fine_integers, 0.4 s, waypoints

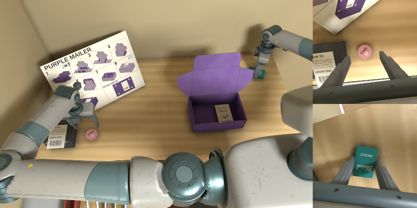R 762 -274 15, 0 -1 -100, -90 44 0, 54. L 466 591 107, 12 0 -99, 0 -100 0, 81. Base. Camera -111 297 1081, 56 -2 -83, -8 -100 -3
76160,-27361,1457,16573,-26598,77,5445,46590,59145,10682,-31359,-67,-1860,8148,0,0,0

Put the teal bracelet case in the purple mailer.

76122,-27290,6103,16565,-26585,79,4845,46591,59138,10688,-31360,-66,-1861,8148,-1,-7,0
